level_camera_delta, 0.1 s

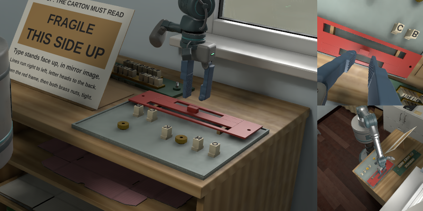R 113 506 1357, 0 100 1, -84 0 55, 37. Base. Camera 576, 2 37 93, 100 -6 0

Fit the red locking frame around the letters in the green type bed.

R500510485499506500500
